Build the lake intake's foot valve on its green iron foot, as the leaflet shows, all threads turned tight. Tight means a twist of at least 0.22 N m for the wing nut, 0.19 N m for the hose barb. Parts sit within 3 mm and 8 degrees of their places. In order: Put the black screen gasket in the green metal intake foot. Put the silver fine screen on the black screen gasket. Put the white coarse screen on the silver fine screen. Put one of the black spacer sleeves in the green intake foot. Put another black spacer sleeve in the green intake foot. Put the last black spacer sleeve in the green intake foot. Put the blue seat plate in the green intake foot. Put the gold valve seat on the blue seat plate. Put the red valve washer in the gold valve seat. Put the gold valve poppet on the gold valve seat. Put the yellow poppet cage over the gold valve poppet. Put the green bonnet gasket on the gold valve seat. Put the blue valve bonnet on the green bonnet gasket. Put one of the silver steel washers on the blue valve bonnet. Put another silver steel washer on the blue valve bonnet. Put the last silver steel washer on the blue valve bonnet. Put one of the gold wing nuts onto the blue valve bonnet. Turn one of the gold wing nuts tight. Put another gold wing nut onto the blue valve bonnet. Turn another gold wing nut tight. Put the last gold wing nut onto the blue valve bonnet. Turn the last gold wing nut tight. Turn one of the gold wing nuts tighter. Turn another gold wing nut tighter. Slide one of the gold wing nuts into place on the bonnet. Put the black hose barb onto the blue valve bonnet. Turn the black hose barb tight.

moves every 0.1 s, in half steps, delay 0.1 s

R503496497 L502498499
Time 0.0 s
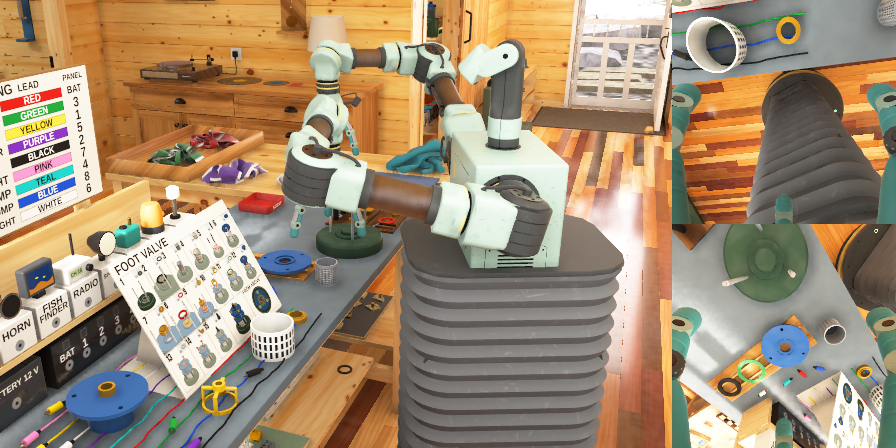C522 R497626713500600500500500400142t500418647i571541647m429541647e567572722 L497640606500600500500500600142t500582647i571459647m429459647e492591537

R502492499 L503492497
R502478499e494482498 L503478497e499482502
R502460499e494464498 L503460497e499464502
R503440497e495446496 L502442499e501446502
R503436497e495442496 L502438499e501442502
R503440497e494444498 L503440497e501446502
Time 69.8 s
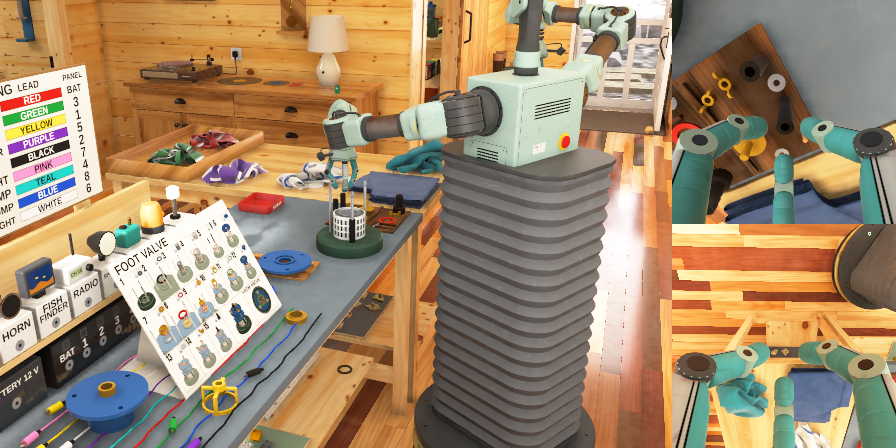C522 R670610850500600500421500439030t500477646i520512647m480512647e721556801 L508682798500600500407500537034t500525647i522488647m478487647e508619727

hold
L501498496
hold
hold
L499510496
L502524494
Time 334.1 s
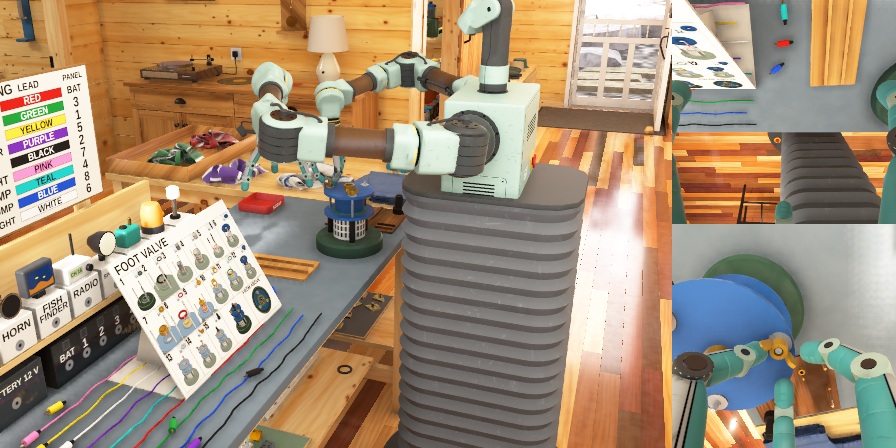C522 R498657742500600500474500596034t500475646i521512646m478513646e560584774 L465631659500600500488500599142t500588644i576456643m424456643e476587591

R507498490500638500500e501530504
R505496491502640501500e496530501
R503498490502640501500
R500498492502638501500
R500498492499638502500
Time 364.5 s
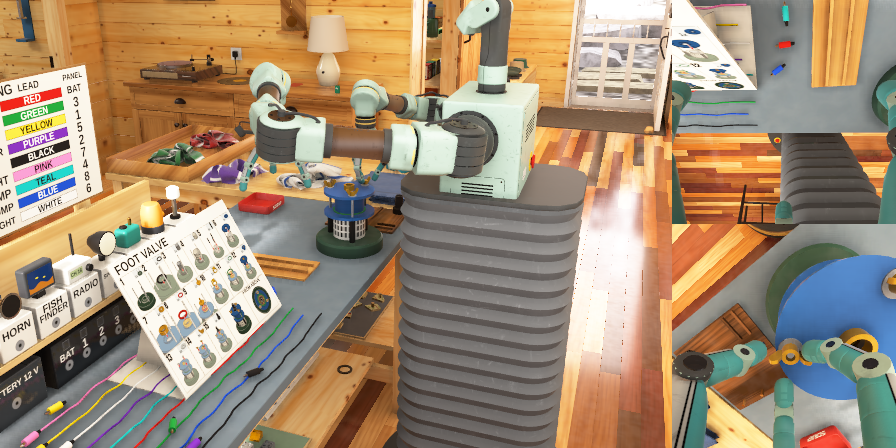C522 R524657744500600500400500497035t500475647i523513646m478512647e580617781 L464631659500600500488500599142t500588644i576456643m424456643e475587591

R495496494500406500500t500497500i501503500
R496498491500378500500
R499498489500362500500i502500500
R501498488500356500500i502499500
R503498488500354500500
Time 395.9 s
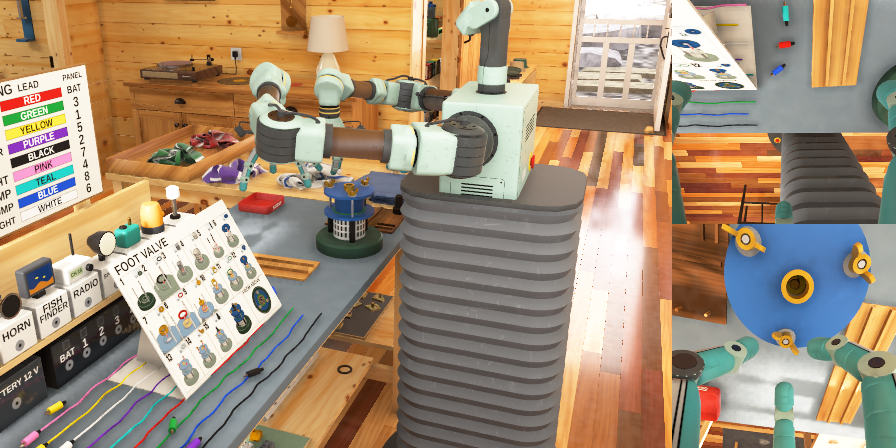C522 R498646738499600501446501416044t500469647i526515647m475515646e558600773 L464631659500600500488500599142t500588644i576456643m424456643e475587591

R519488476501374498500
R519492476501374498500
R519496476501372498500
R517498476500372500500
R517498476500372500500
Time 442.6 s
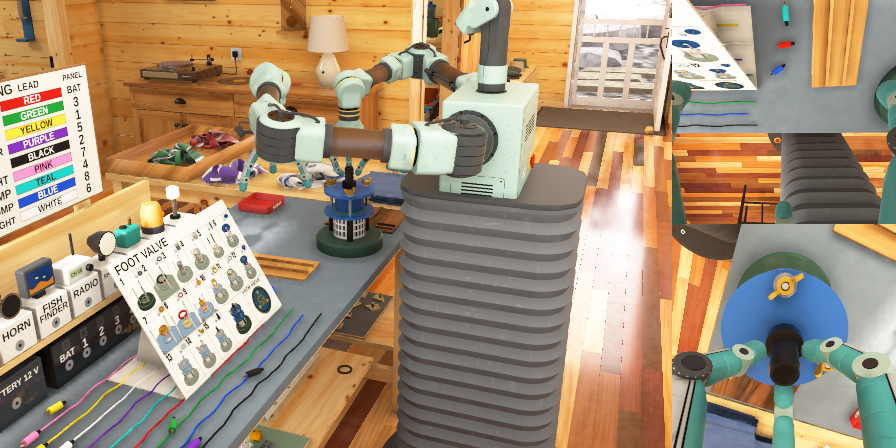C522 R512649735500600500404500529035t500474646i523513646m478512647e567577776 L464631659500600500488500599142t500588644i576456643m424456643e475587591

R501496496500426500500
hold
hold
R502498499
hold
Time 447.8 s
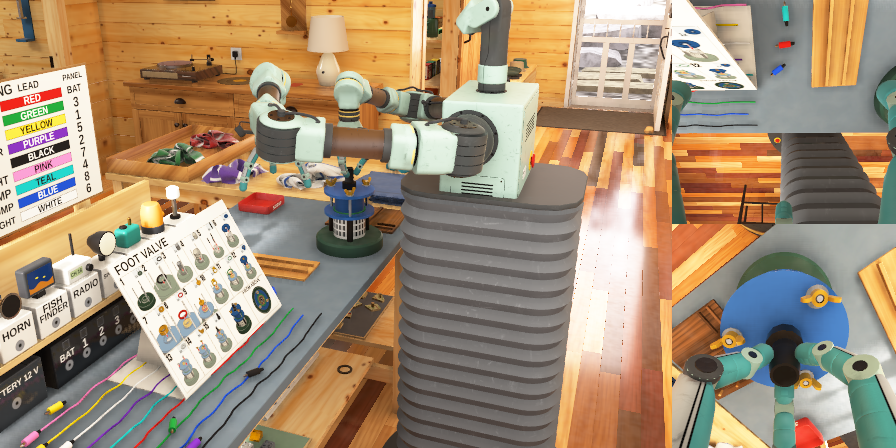C522 R512649735500600500400500491024t500481647i518510647m483510646e564612775 L464631659500600500488500599142t500588644i576456643m424456643e475587591

R502498499500420500500i505503500m495502500
R502496499500392500500
R502496499500370500500
R501496498500360500500
R501498498500356500500
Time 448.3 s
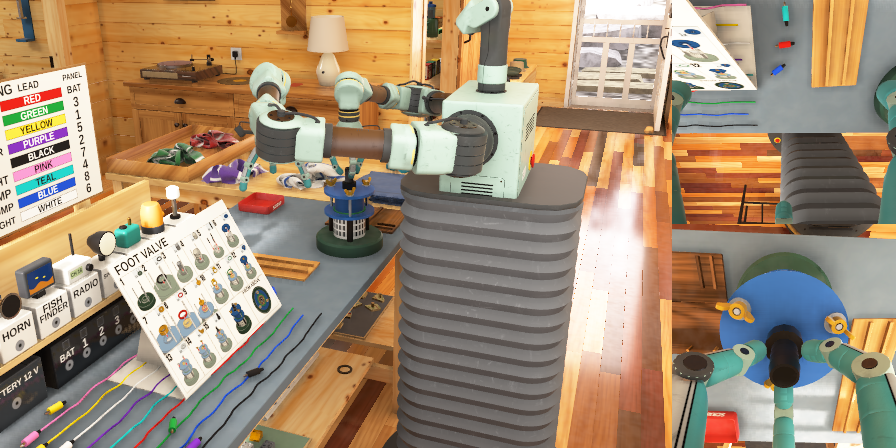C522 R512650735500600500430500429036t500474647i523513647m477513646e565608777 L464631659500600500488500599142t500588644i576456643m424456643e475587591

R502498499500356500500
R502498499500356500500
R502496499500356500500
R502496499500356500500
R502496499500356500500
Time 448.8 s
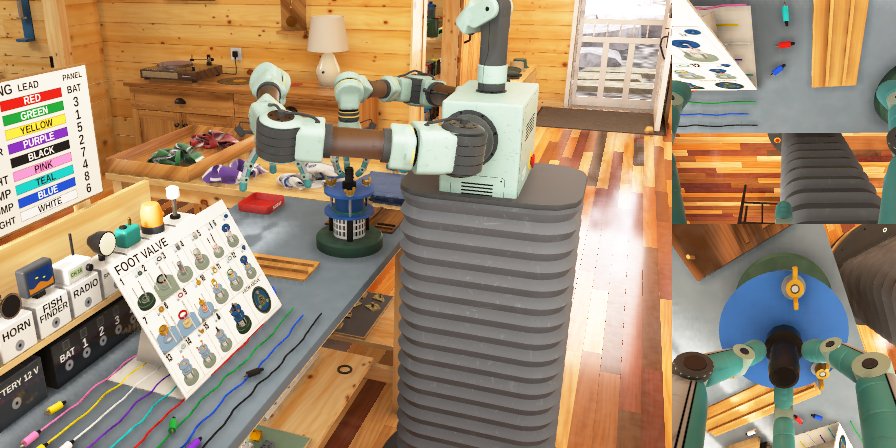C522 R512650735500600500538500407036t500474647i523513647m477513646e566598778 L464631659500600500488500599142t500588644i576456643m424456643e475587591

R502496499500356500500
R501496498500356500500
R501498498500356500500
R501498498500356500500
R503498497500356500500
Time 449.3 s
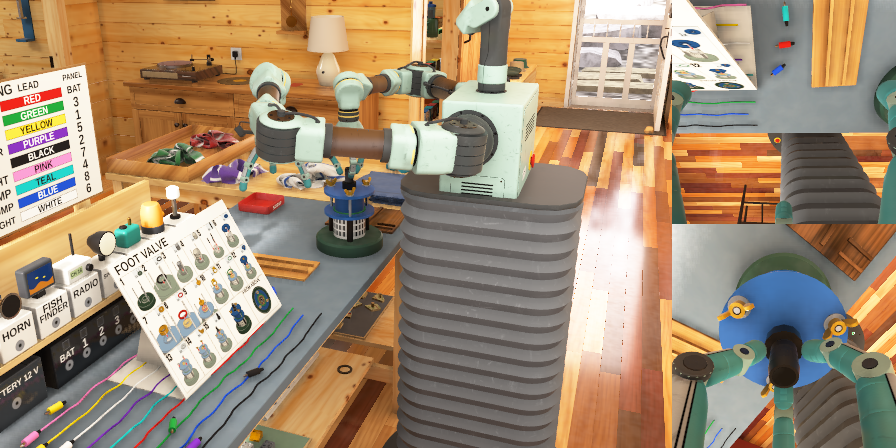C522 R512650735500600500597500477036t500474647i523513647m477513646e567592778 L464631659500600500488500599142t500588644i576456643m424456643e475587591

R503496497500356500500
R502496499500356500500
R502496499500356500500
R502498499500356500500
R501498498500356500500
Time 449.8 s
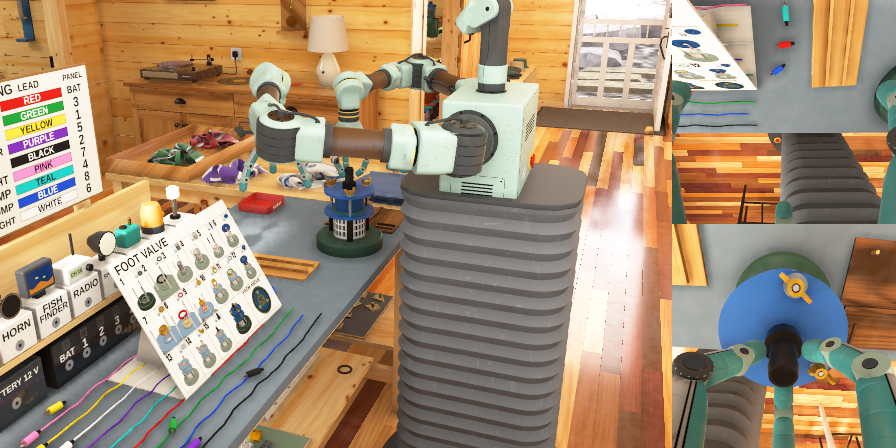C522 R512649735500600500567500574036t500474647i523513647m477513646e567586778 L464631659500600500488500599142t500588644i576456643m424456643e475587591

R502498499500356500500
R502496499500356500500
R502496499500356500500
R501498498500356500500
R501498498500356500500
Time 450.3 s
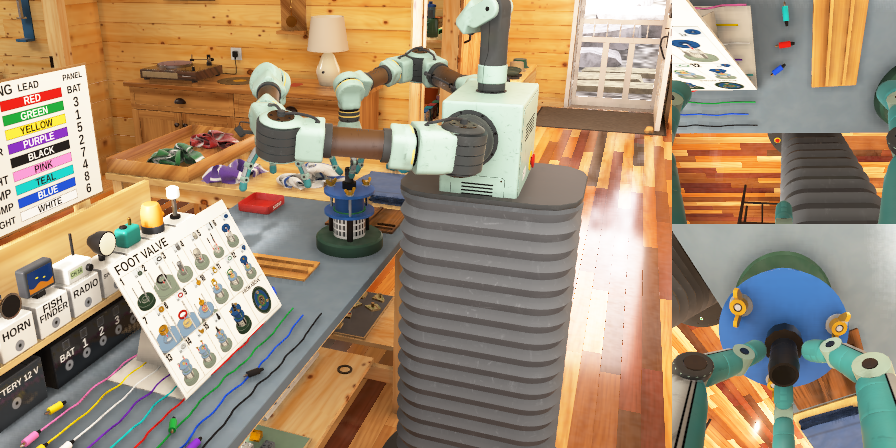C522 R512650735500600500458500591036t500474647i523513647m477513646e567580777 L464631659500600500488500599142t500588644i576456643m424456643e475587591

R501498498500356500500
R502496499500356500500
R502496499500356500500
R502496499500380500500
R502498499501426498500
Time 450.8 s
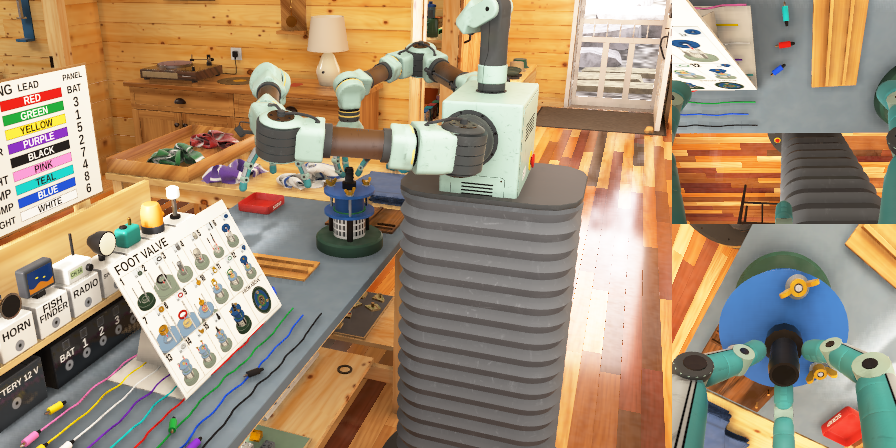C522 R512649735500600500402500519036t500474647i523513647m477513646e567577776 L464631659500600500488500599142t500588644i576456643m424456643e475587591

hold
hold
hold
hold
R503496497t500505500i496498500m503499501
R502496494t500513500i489494500m510495501
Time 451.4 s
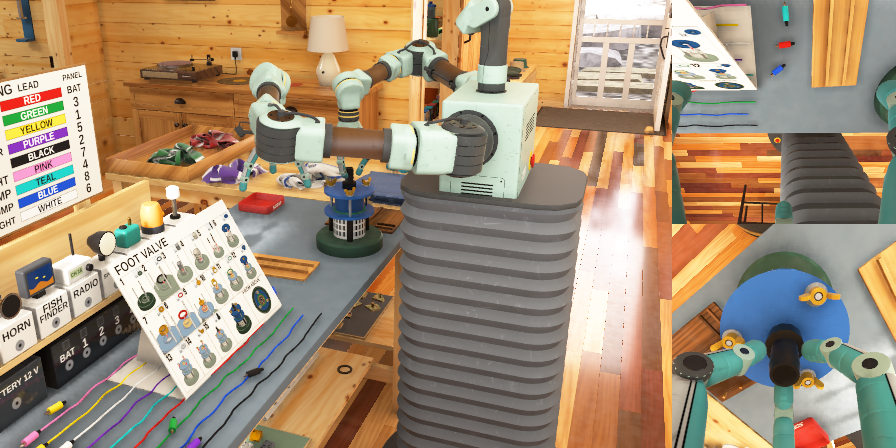C522 R512650735500600500400500497036t500474647i523513647m477513646e567575776 L464631659500600500488500599142t500588644i576456643m424456643e475587591

R502496494499502502500t500513500
R501498496500506500500t500506500i493496500m510494500
R501498498500518500500t500504498i498499499m503498498
R501500498500538500500t500513493i486492492m514491491
R501500498500572500500t500521488i476487484m523486483
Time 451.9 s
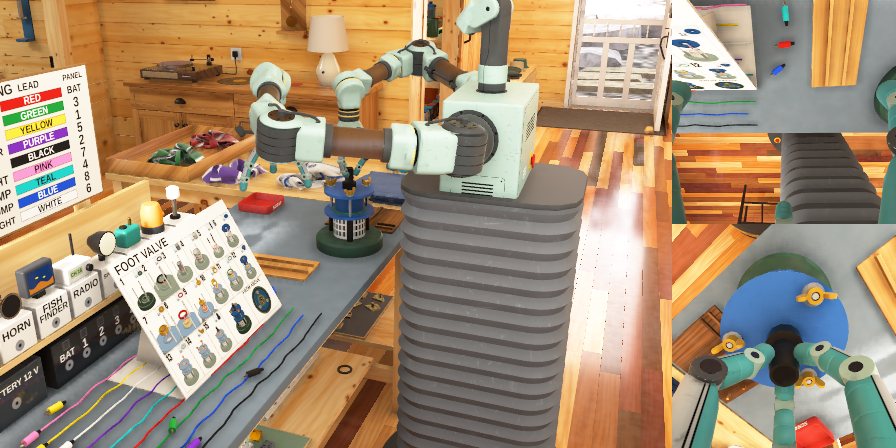C522 R512649734500600500400500503021t500482648i516509648m484510648e567575776 L464631659500600500488500599142t500588644i576456643m424456643e475587591

R501498498501606502500t500522487i474486482m525484482
R501496498502628501500t500524486i472485480m527483480
R501496498500636500500t500525485i470484478m528481478
R501496498499638502500t500526485i469484477m530480477
R501496498499640502500t500527484i468484476m530480476
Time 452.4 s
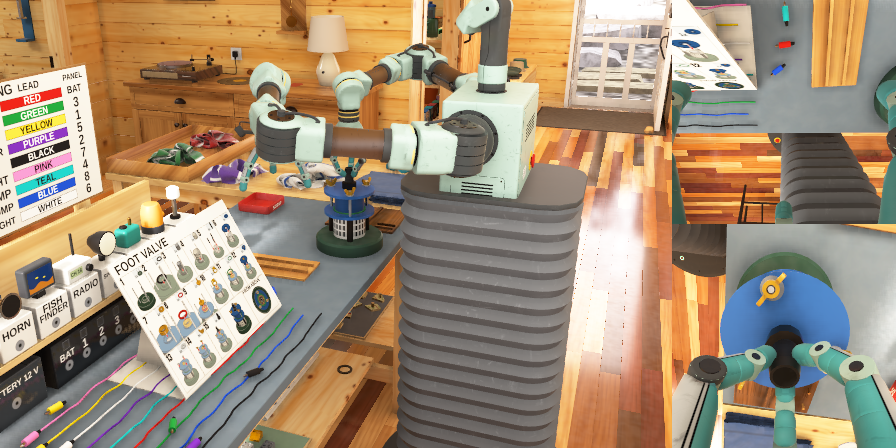C522 R512650734500600500433500574018t500484647i515508646m485510647e567579776 L464631659500600500488500599142t500588644i576456643m424456643e475587591

R502496499502640501500
R502496499500640500500
R502496499500640500500
R502496499500640500500
R502496499500640500500
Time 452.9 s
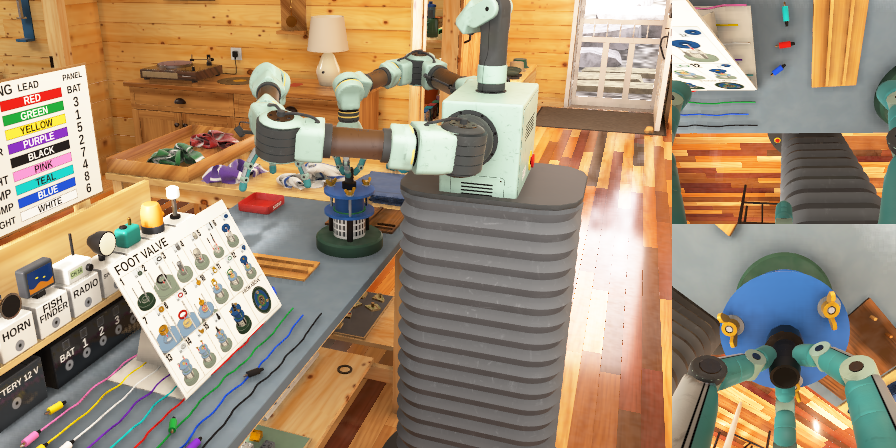C522 R511650734500600500538500592018t500484647i515508646m485510647e567585778 L464631659500600500488500599142t500588644i576456643m424456643e475587591

R502496499500640500500
R502496499500640500500
R505496497502640501500
R505496497502640501500
R503496497500640500500t500526484m529479476
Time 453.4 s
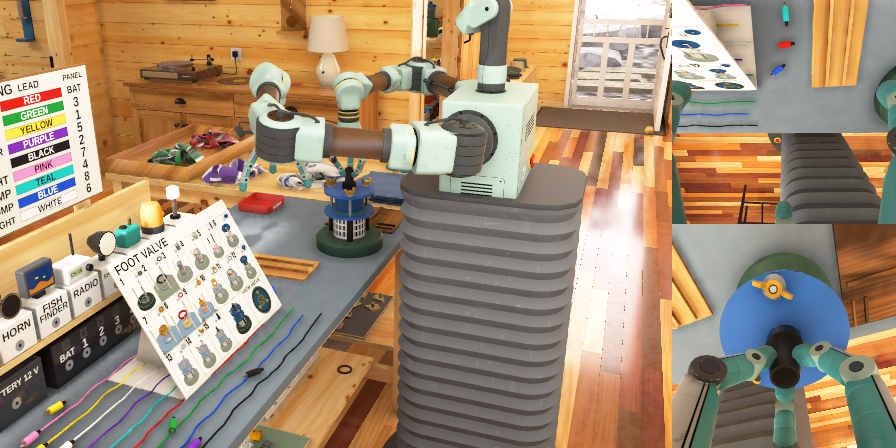C522 R511650735500600500597500525018t500484647i515508646m485510647e567589778 L464631659500600500488500599142t500588644i576456643m424456643e475587591

R503496497500640500500
R503496497500640500500
R503496497500640500500
R503496497500636500500
R503496497500618500500
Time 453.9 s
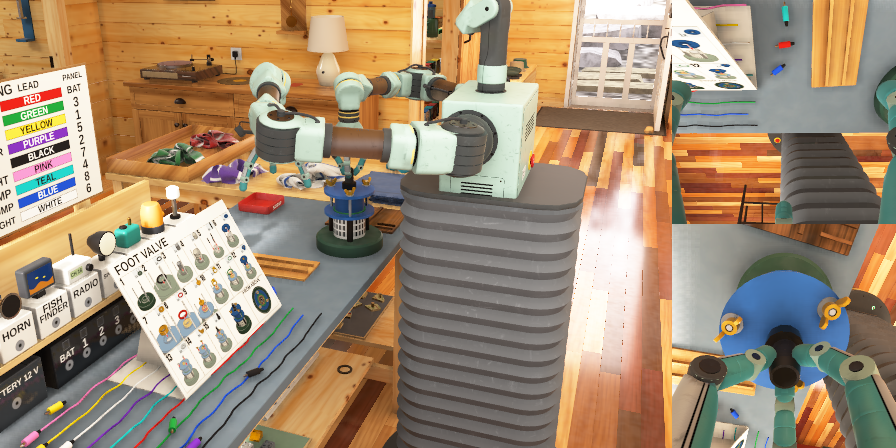C522 R512650735500600500564500423018t500484647i515508646m485510647e567596778 L464631659500600500488500599142t500588644i576456643m424456643e475587591

R504496495500598500500
R502496494500584500500
R501496496500578500500
R501496496500576500500
R501496496500576500500
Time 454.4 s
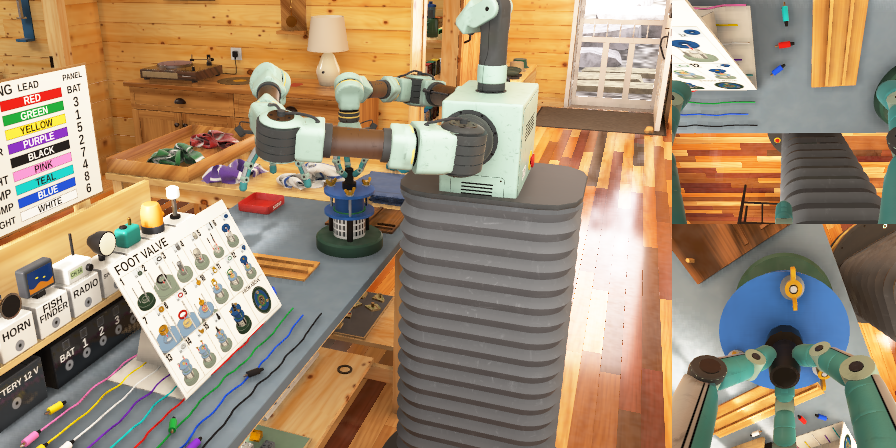C522 R512650735500600500509500400018t500484647i515508646m485509647e566600778 L464631659500600500488500599142t500588644i576456643m424456643e475587591

R501496496500576500500e492528493
R501496496500576500500
R501496496500576500500
R501496496500576500500
R501496496500576500500
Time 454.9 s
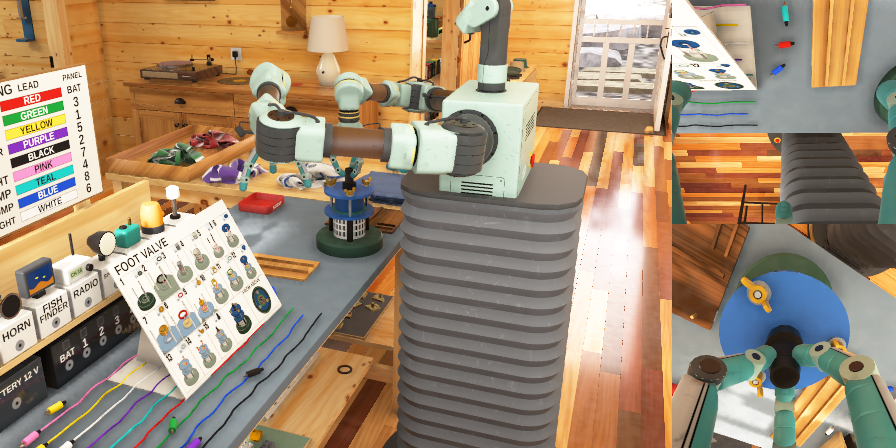C522 R512650735500600500454500411018t500484647i515508646m485509647e566605777 L464631659500600500488500599142t500588644i576456643m424456643e475587591

R501496496500574500500i467484476m529478476
R501496496499574502500
R501496496500576500500
R501496498502576501500
R501496498500576500500
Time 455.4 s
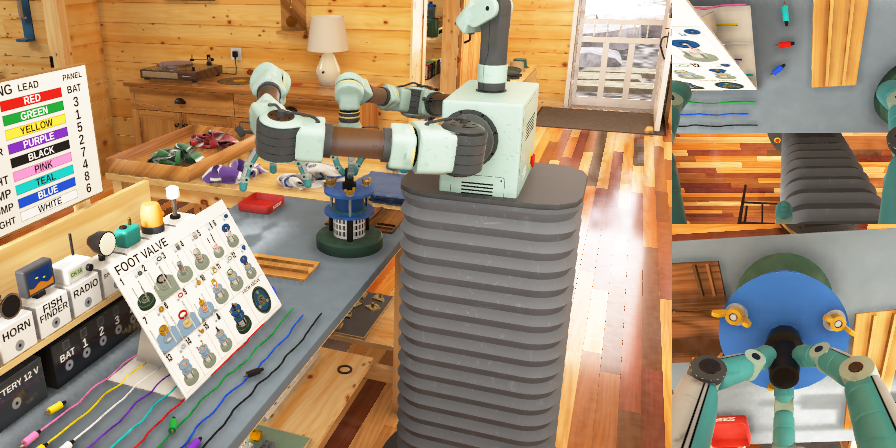C522 R512650734500600500414500449018t500484647i514508646m484509647e565609776 L464631659500600500488500599142t500588644i576456643m424456643e475587591

R501496498500576500500
R501496498499572502500
R501496498500550500500
hold
R501496498500510500500
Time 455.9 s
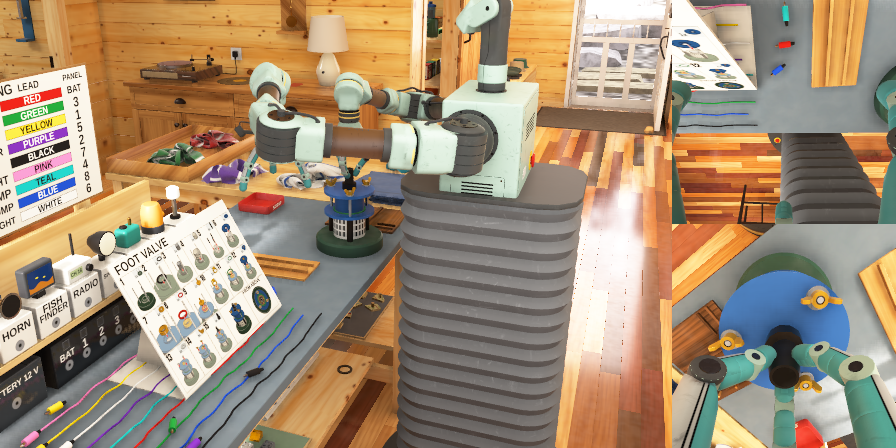C522 R512650734500600500400500494018t500484647i515508646m485509647e564613775 L464631659500600500488500599142t500588644i576456643m424456643e475587591

hold
hold
hold
R501496498502498501500t500514493i482492490m516488490
R501496498502496501500t500499500i499500500m501500500
R501496498500490500500t500499500i501501500m499501500
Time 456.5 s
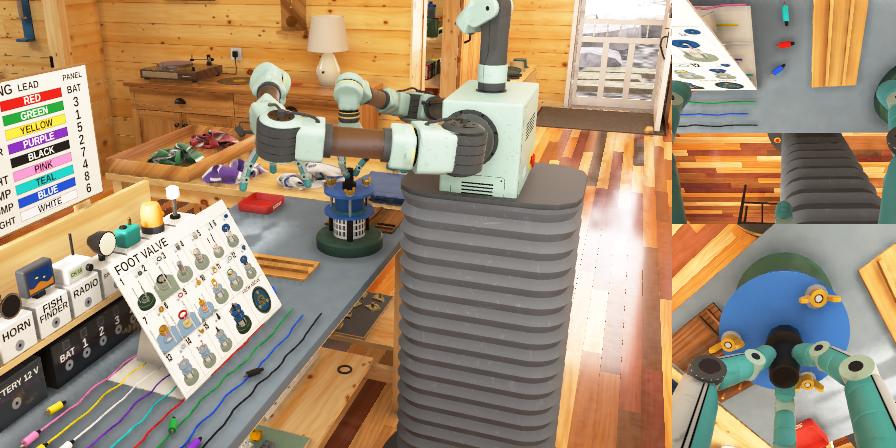C522 R512650734500600500400500495020t500483647i516507647m485510647e564613775 L464631659500600500488500599142t500588644i576456643m424456643e475587591

R501496498500480500500t500498500i502501500m498501500
R502496499500460500500t500498499i502502499m497502499
R502498499500436500500t500493499i506504499m493504499
R502498499500410500500t500492499i505504500m494503500
R503498497500390500500t500495500m496501500
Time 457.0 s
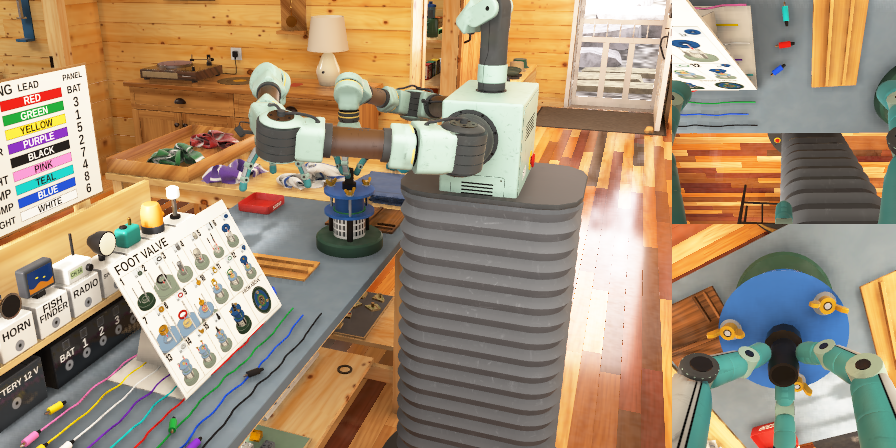C522 R511650734500600500408500462033t500475646i521511646m479513646e565610776 L464631659500600500488500599142t500588644i576456643m424456643e475587591

R503496497500378500500
R502496499500372500500
R502496499500370500500
R502498499500370500500
R502498499500372500500
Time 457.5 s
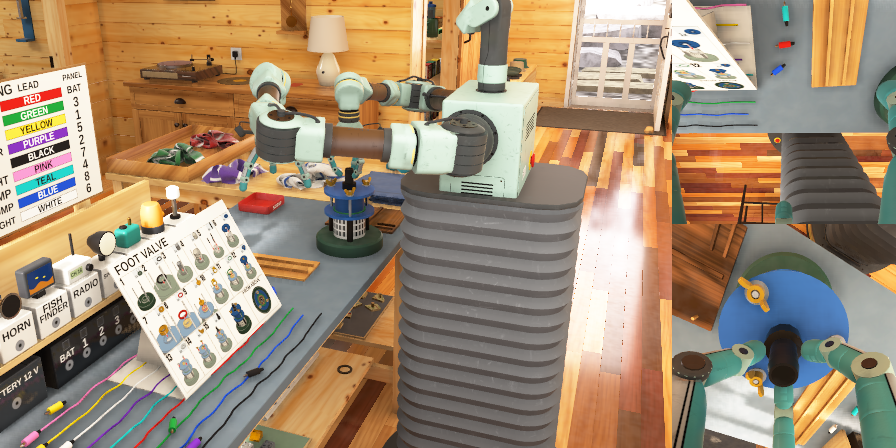C522 R512650734500600500475500403036t500474647i523512647m477513646e566603778 L464631659500600500488500599142t500588644i576456643m424456643e475587591

R501496498500372500500
R501496498500372500500
R501496498500372500500
R502498499500370500500
R502498499500378500500
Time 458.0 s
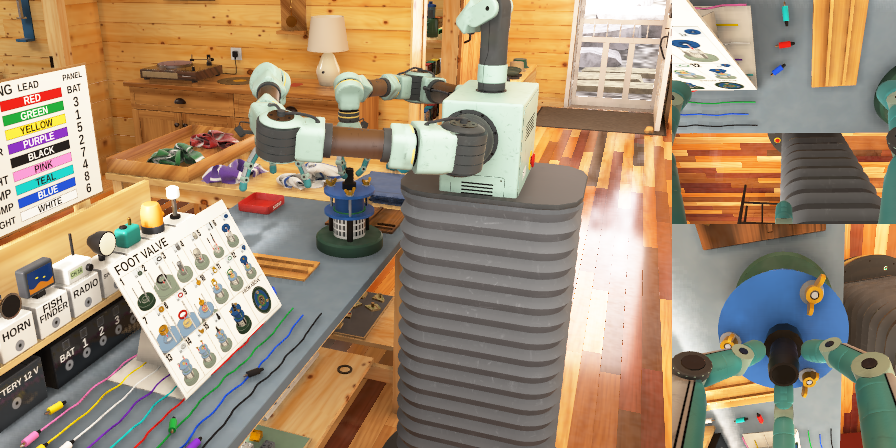C522 R511650734500600500556500417036t500474647i523512647m477513646e566597778 L464631659500600500488500599142t500588644i576456643m424456643e475587591

R502498499500412500500
hold
hold
hold
hold
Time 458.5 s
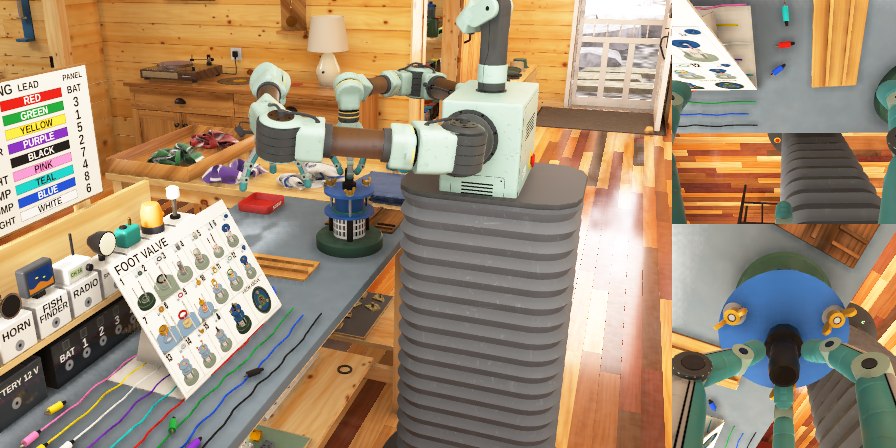C522 R512650734500600500588500453036t500474647i523512647m477513646e567594778 L464631659500600500488500599142t500588644i576456643m424456643e475587591

R502496499t500504500i496498500m503498500
Rt500512500i489495500m510494500
R502496499502502501500t500512500i489494500
R502496499502506501500i493496500
R503498497500520500500t500506496i491495494m509495495
R503498497500538500500t500516490i479488485m521488486
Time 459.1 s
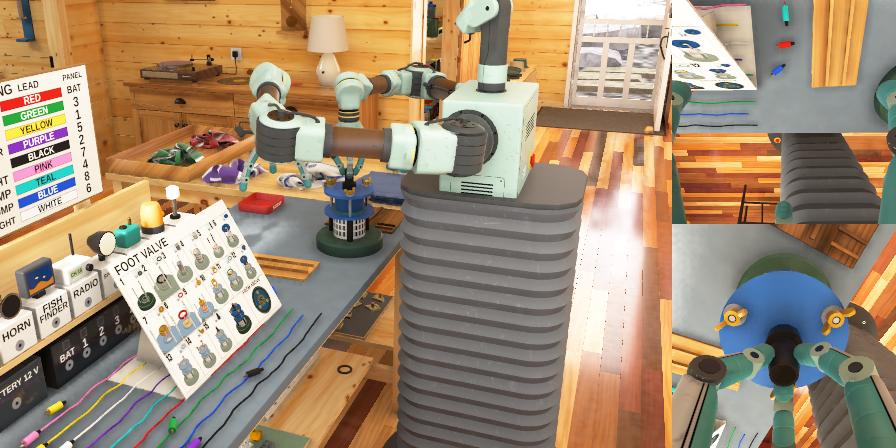C522 R512650735500600501587500451021t500482648i516509648m483509648e567593778 L464631659500600500488500599142t500588644i576456643m424456643e475587591

R502498499500554500500t500523485i471484477m528484478
R502496499500566500500t500524485i470485477m527483478
R502496499500572500500t500524485i468485476m527481478
R504494499500574500500m525479479
R504494499500576500500i465488475m523478479
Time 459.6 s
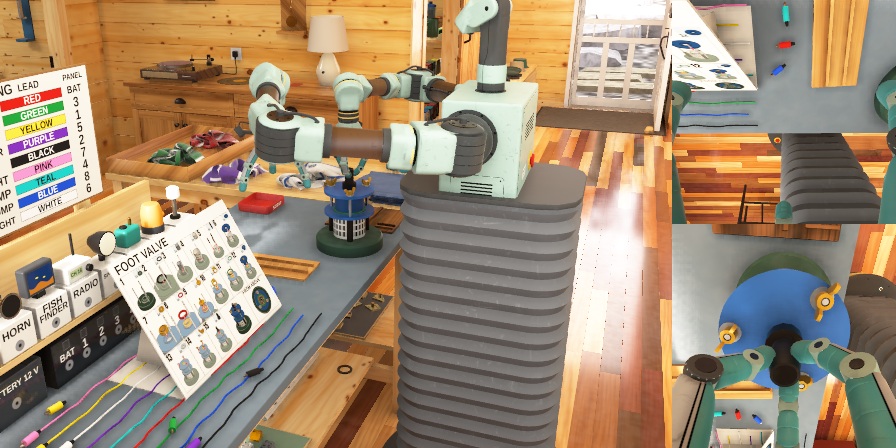C522 R511650734500600500560500420018t500483645i518505646m489512645e566596778 L464632659500600500488500599142t500588644i576456643m424456643e475587591

R504494499500574500500i464490476m521476480
R506494500500560500500i463492476m520475480
R506494500500544500500
R507494498500534500500i462494476m518473480
R503496497500492500500t501523486i462495475m518472479
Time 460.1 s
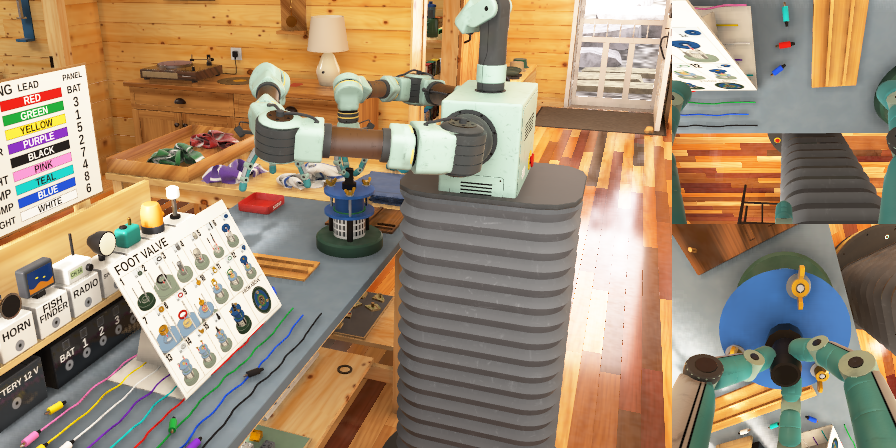C522 R511650735500600500519500402018t500484645i519503646m491513645e566599778 L464631659500600500488500599142t500588644i576456643m424456643e475587591

hold
Rt501523486i461496475m518470479
R502496499
hold
R502496499500500500500t501515493i474495486m514481488
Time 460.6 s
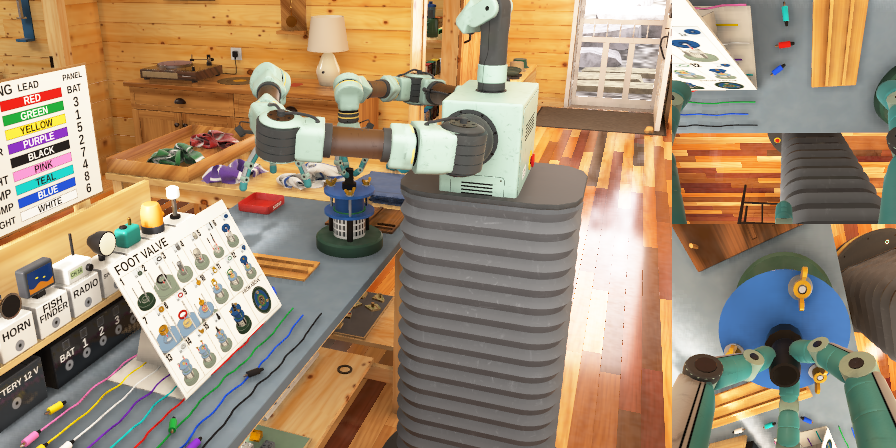C522 R511650734500600500527500404018t500483645i518504646m489512645e566599778 L464631659500600500488500599142t500588644i576456643m424456643e475587591

R502496499500494500500t500503499i495499499m502496499
R502494499500490500500t500499500i501500500m499500500
Rt500498500i502501500m498501500
R502490499t500497499i502502499m497501499
R502478499t500494500i505505500m494502500
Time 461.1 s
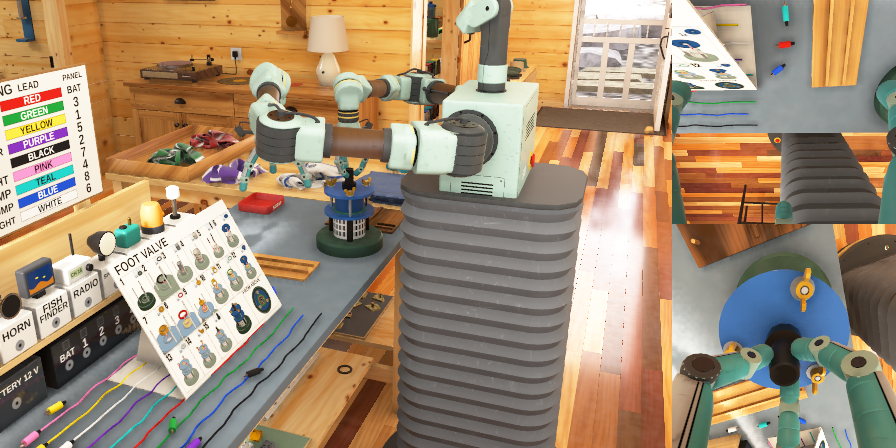C522 R511650734500600500532500405024t500481646i520504646m487514646e566598778 L464631659500600500488500599142t500588644i576456643m424456643e475587591

R506456502t500484500i511511500m484506500
R514432508t500484501i512512501m483506501
R534420520500502500500m486504501
R557426540500504500500i505506501
R579442557500506500500t500498500i502503500
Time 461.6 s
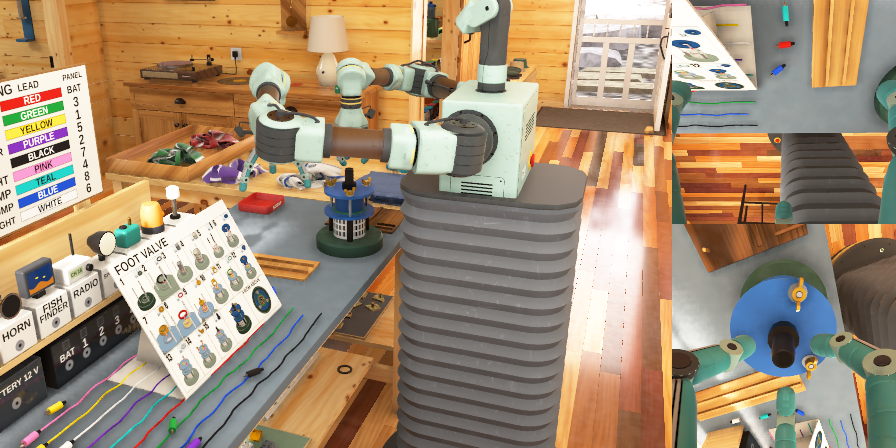C522 R516637738500600500531500405057t500463646i532517647m469519646e571591780 L464631659500600500488500599142t500588644i576456643m424456643e475587591

R588460563500506500500
R583472560
R567480549500504500500
R550486535
R532490520
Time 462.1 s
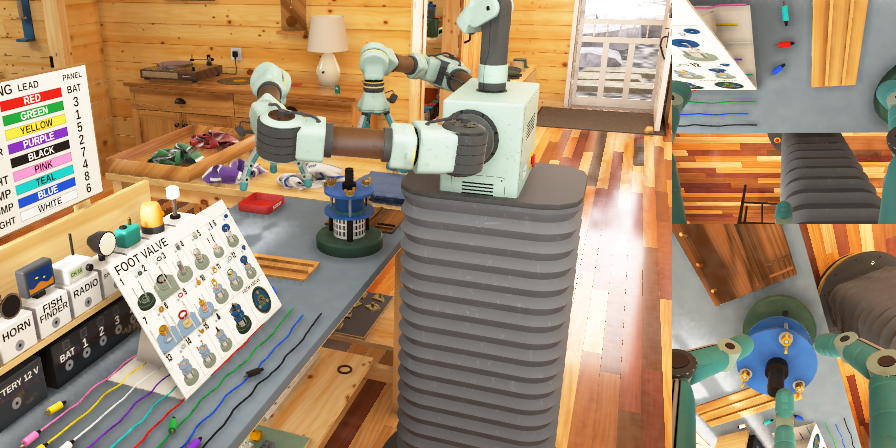C522 R531632750499600500527500404060t500462646i533519647m468519646e590588786 L464631659500600500488500599142t500588644i576456643m424456643e475587591

R520494510501502498500
hold
hold
R502496499
hold
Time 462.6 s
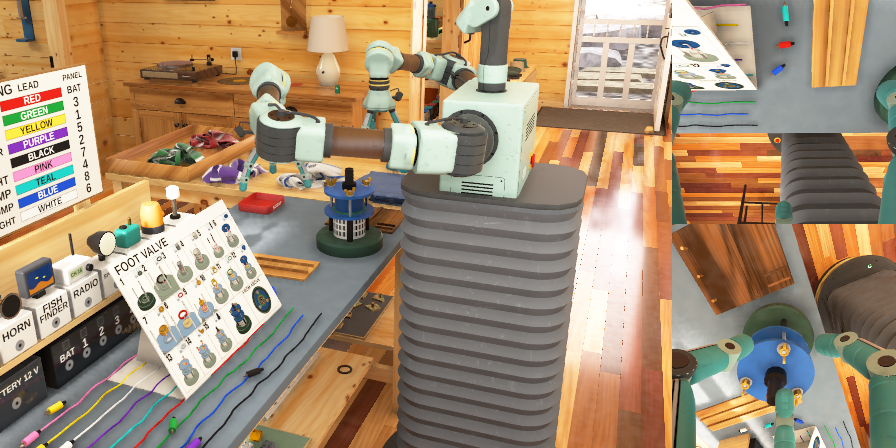C522 R534631752500600500527500404060t500462646i533519647m468519646e593588786 L464631659500600500488500599142t500588644i576456643m424456643e475587591

hold
hold
hold
hold
hold
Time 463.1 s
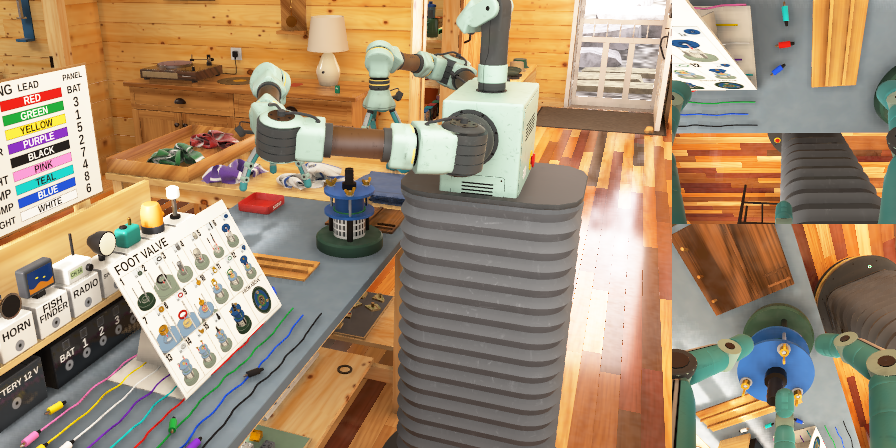C522 R534631752500600500527500404060t500462646i533519647m468519646e593588786 L464631659500600500488500599142t500588644i576456643m424456643e475587591

done
